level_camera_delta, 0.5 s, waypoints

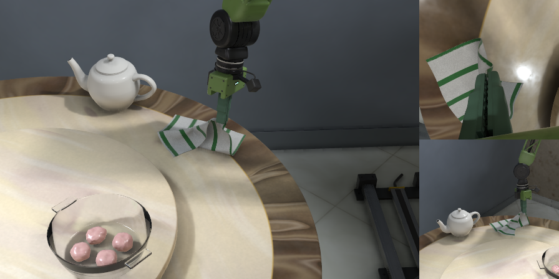R 18 1009 1365, -13 96 -23, -46 -27 -85, 2. Camera 1089, -1 61 79, 100 1 0

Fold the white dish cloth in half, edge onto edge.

R493504487500500500500
